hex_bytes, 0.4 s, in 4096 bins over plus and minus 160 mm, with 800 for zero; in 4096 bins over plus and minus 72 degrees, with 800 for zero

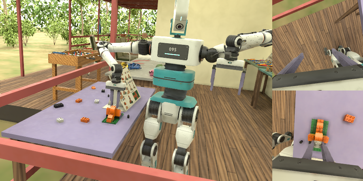R -111 529 1510, -1 100 0, -97 -1 23, 30. L 498 292 1195, 0 100 0, -91 0 42, 128. Base. Camera 618, 2 26 96, 100 -7 0

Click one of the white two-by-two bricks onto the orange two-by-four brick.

800800800800800800A51800800800800800800000800800800
